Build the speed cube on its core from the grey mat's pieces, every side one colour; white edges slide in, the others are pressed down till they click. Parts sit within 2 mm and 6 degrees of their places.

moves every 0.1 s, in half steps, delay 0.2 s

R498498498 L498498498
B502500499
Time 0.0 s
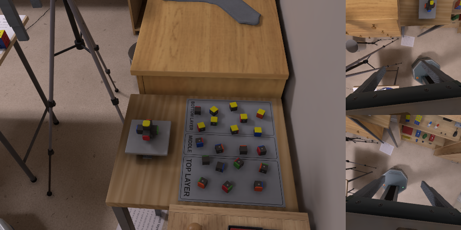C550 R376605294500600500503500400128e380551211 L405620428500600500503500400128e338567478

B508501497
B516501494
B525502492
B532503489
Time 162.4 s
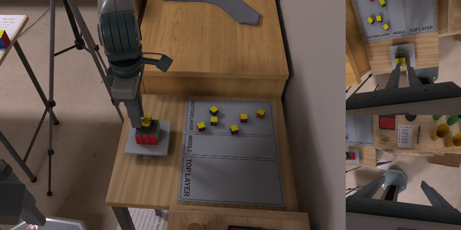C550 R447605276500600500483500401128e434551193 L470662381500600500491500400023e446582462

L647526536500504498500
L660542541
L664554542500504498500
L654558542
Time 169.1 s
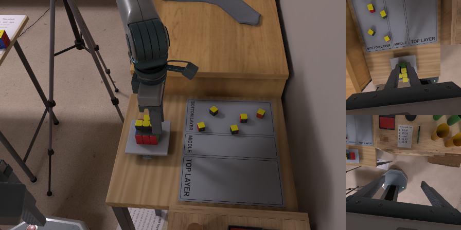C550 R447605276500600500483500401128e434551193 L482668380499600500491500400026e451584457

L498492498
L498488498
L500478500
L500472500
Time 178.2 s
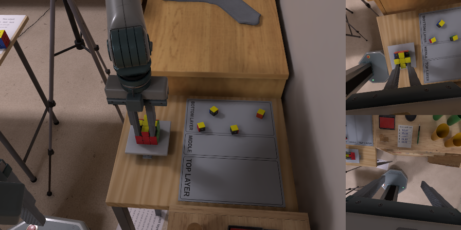C550 R447605276500600500483500401128e434551193 L474667375500600500600500491026e451587455

L509460505500496500500
L524460515500492500500
L552468530500484500500
L580480545500476500500
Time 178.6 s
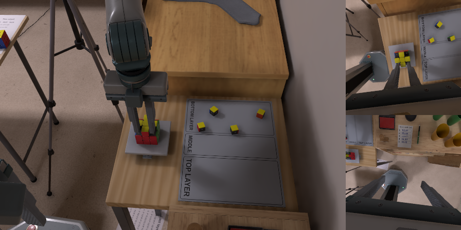C550 R447605276500600500483500401128e434551193 L474663375500600500600500492026e451585456

L608504559500468500500e495492507
L628532571500464500500
L628566573500462498500
L617590568500466498500
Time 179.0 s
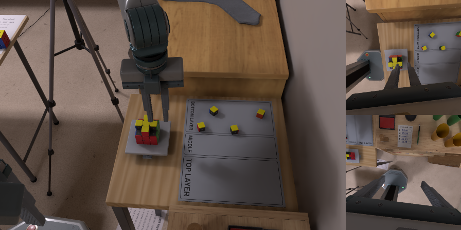C550 R447605276500600500483500401128e434551193 L485659381499600500600501503026e450582458

L591588553500472498500
L563570539502480498500
L535542522
L515520510
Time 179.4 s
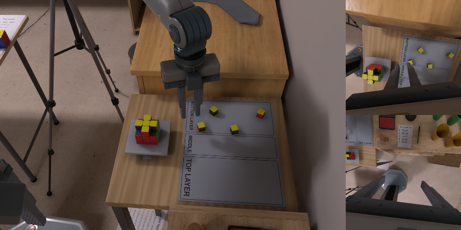C550 R447605276500600500483500401128e434551193 L505672392499600499597501523026e451587455

hold
L500502500500500498500
hold
hold
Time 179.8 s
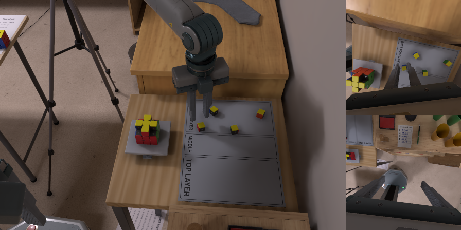C550 R447605276500600500483500401128e434551193 L508676395499600500596501526026e452589455

L498508498
L498516498
L498526498
L498528498
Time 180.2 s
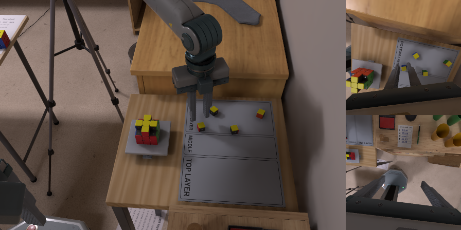C550 R447605276500600500483500401128e434551193 L509677395500600500596500526026e451589455

L498526498e509508489
L498520498
L498512498
L498506498
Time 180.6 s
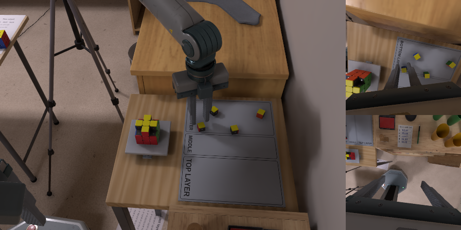C550 R447605276500600500483500401128e434551193 L509681395500600500596500526026e452591454

hold
hold
L498498500500500500486
hold
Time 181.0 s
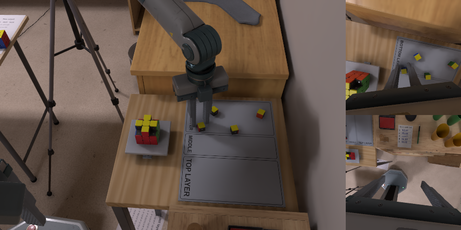C550 R447605276500600500483500401128e434551193 L509683394500600500596500526026e452591454

hold
hold
L498498498500500500492
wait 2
L496484498500498500500
L489464495500494500500
